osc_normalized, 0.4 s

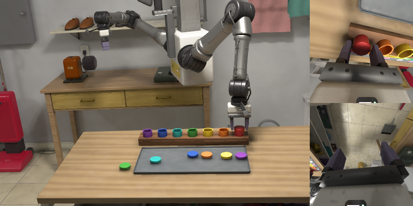R 453 -251 330, 0 0 -100, 0 -100 0, 94. L -46 609 76, 0 0 -100, 96 -30 0, 50. Base. Camera 546 2113 763, -14 -93 -33, -98 18 -8

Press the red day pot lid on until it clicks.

[0.000, 0.000, 0.000, 0.000, 0.000, 0.000, -1.00, 0.001, 0.000, 0.069, 0.001, 0.014, 0.000, 0.61, 0.000, 0.000, 0.000]
